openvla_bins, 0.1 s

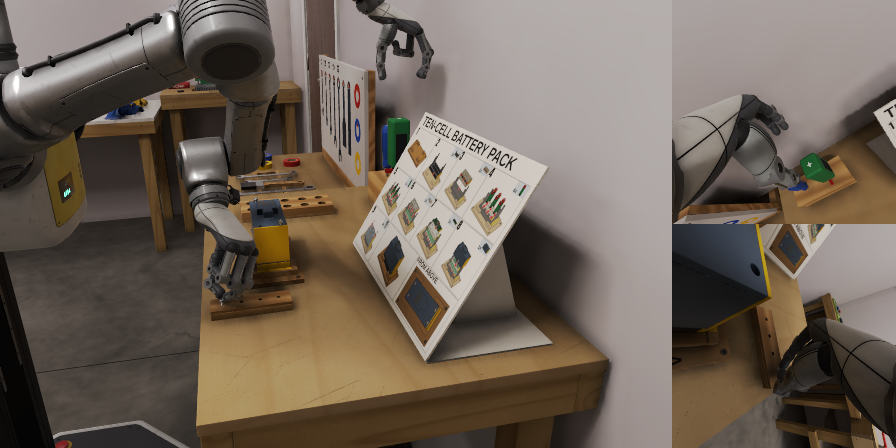R -182 117 863, -25 97 0, 79 20 -58, 0, tips 18 42 123, 20 59 125, 7 47 75, -11 44 67. L 143 -326 1161, 3 92 39, -98 11 -18, 69, tips 12 -8 134, 26 -93 135, 7 -94 135, -11 -44 71. Base. Camera 448, -2 -93 -36

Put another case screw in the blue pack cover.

128 127 127 128 128 128 0 128 128 128 128 128 128 128 128 128 128 128 128 128 128 128 128 128 128 171 128 128 128 128 128 128 128 128 128 128 128 128 128 128 128
